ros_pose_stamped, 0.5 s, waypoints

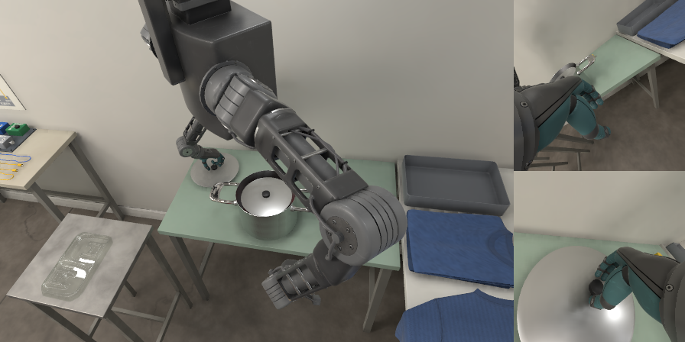R -45 -415 33, 0 0 -100, -100 2 0, 41, tips 15 19 124, 24 74 125, 7 75 125, -10 40 65. L 36 391 217, 1 2 -100, 71 71 2, 47, tips 15 -16 124, 24 -78 125, 7 -78 125, -10 -41 66. Base. Camera 285 768 1171, -30 -64 -71, -85 52 -11
right_pose: {position: {x: -0.0453, y: -0.4155, z: 0.0328}, orientation: {x: 0.699, y: -0.716, z: 0.002, w: 0.001}}
right_gripper: {position: 0.0411}
right_thumb: {thumb_x: 0.0152, thumb_y: 0.0186, thumb_z: 0.1243}
right_index: {index_x: 0.0239, index_y: 0.0745, index_z: 0.1250}
right_middle: {middle_x: 0.0067, middle_y: 0.0750, middle_z: 0.1255}
right_ring: {ring_x: -0.0099, ring_y: 0.0401, ring_z: 0.0653}
left_pose: {position: {x: 0.0363, y: 0.3915, z: 0.2170}, orientation: {x: -0.383, y: -0.924, z: -0.009, w: 0.000}}
left_gripper: {position: 0.0470}
left_thumb: {thumb_x: 0.0148, thumb_y: -0.0157, thumb_z: 0.1243}
left_index: {index_x: 0.0236, index_y: -0.0776, index_z: 0.1253}
left_middle: {middle_x: 0.0067, middle_y: -0.0778, middle_z: 0.1254}
left_ring: {ring_x: -0.0098, ring_y: -0.0406, ring_z: 0.0658}
base: {forward: 0.0000, left: 0.0000, turn_left: 0.000}

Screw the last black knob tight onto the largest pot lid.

right_pose: {position: {x: -0.0464, y: -0.4157, z: 0.0327}, orientation: {x: 0.981, y: -0.191, z: 0.004, w: -0.002}}
right_gripper: {position: 0.0414}
right_thumb: {thumb_x: 0.0158, thumb_y: 0.0189, thumb_z: 0.1243}
right_index: {index_x: 0.0239, index_y: 0.0746, index_z: 0.1250}
left_pose: {position: {x: 0.0359, y: 0.3915, z: 0.2170}, orientation: {x: -0.383, y: -0.924, z: -0.009, w: 0.001}}
left_gripper: {position: 0.0469}
left_thumb: {thumb_x: 0.0150, thumb_y: -0.0152, thumb_z: 0.1243}
left_index: {index_x: 0.0235, index_y: -0.0785, index_z: 0.1252}
left_middle: {middle_x: 0.0066, middle_y: -0.0777, middle_z: 0.1255}
left_ring: {ring_x: -0.0099, ring_y: -0.0408, ring_z: 0.0650}
base: {forward: -0.0001, left: 0.0001, turn_left: 0.000}
